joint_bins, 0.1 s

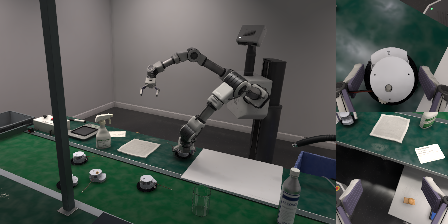R joints 125 -4 63 58 -64 -106, 714 -48 219, 11 74 -66, 99 -15 0, 96. L joints 126 44 86 8 -53 -129, 524 413 20, 0 -60 -80, -100 -1 0, 88. Torso joints 518. Camera 715 1667 672, -7 -95 -31, -100 7 3

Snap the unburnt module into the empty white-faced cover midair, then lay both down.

128 128 128 128 128 128 255 127 127 128 129 129 127 209 128
